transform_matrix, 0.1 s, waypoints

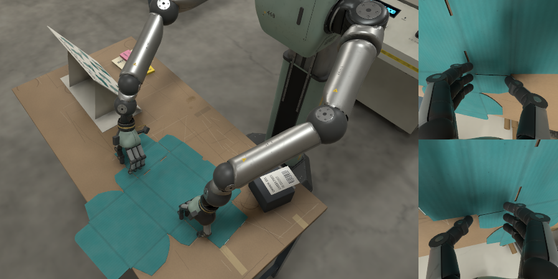R 748 -114 27, 32 29 -90, -22 95 23, 56, tips 0 -38 145, 23 35 147, 0 36 147, -23 36 147. L 705 222 28, 22 -23 -95, 10 97 -21, 59, tips 0 41 146, 23 -36 147, 0 -36 147, -23 -36 147. Base. Camera 957 594 1053, -40 -47 -79, -77 64 1
right matrix: -0.922 -0.223 0.317 0.748 -0.128 0.948 0.292 -0.114 -0.365 0.229 -0.902 0.027; gripper: 0.056; thumb: 0.000 -0.038 0.145; index: 0.023 0.035 0.147; middle: 0.000 0.036 0.147; ring: -0.023 0.036 0.147
left matrix: -0.971 0.099 0.219 0.705 0.047 0.972 -0.231 0.222 -0.236 -0.214 -0.948 0.028; gripper: 0.059; thumb: 0.000 0.041 0.146; index: 0.023 -0.036 0.147; middle: 0.000 -0.036 0.147; ring: -0.023 -0.036 0.147
base: 0.000 0.000 0.000

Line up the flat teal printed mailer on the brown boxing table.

right matrix: -0.944 -0.187 0.271 0.730 -0.107 0.953 0.285 -0.133 -0.312 0.240 -0.919 0.023; gripper: 0.060; thumb: 0.000 -0.040 0.145; index: 0.023 0.036 0.147; middle: 0.000 0.037 0.147; ring: -0.023 0.037 0.147
left matrix: -0.972 0.084 0.220 0.698 0.030 0.971 -0.239 0.206 -0.234 -0.226 -0.946 0.024; gripper: 0.057; thumb: 0.000 0.038 0.146; index: 0.023 -0.036 0.146; middle: 0.000 -0.036 0.146; ring: -0.023 -0.036 0.146
base: 0.000 0.000 -0.001
